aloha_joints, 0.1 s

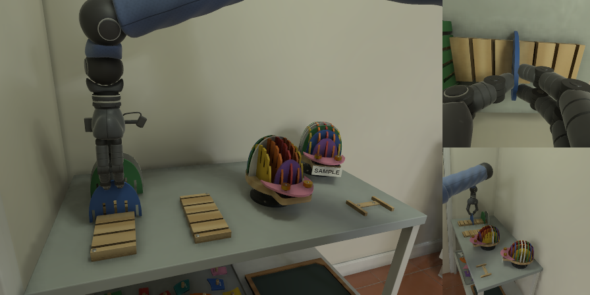R joints 104 -1 -121 72 -63 24 15, 851 149 919, -4 3 -100, -86 50 5, 0, tips 0 -12 176, 15 10 178, -15 10 178. Torso joints 716. Camera 266 432 1216, 62 -72 -32, -75 -66 5
[1.807, -0.022, -2.110, 1.259, -1.100, 0.426, 0.267, 0.00, 0.000, -0.012, 0.176, 0.015, 0.010, 0.178, -0.015, 0.010, 0.178, 0.716]

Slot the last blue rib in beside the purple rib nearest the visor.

[1.810, -0.021, -2.108, 1.261, -1.102, 0.428, 0.266, 0.00, 0.000, 0.009, 0.165, 0.015, -0.006, 0.170, -0.015, -0.008, 0.170, 0.716]
